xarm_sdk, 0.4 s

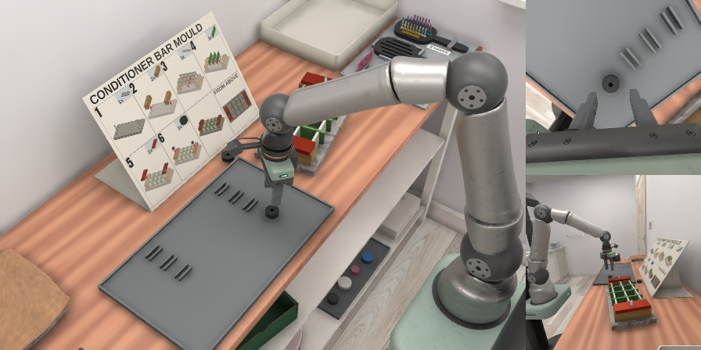R 487 117 82, 3 3 -100, 79 -61 1, 44. Camera -25 836 1062, 41 -55 -72, -80 -60 0
arm.set_servo_cartesian([486.6, 117.5, 82.4, 179.7, -2.7, 52.1])
arm.set_gripper_position(341)

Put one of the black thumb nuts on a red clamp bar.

arm.set_servo_cartesian([484.1, 121.9, 57.4, 179.9, -0.2, 55.1])
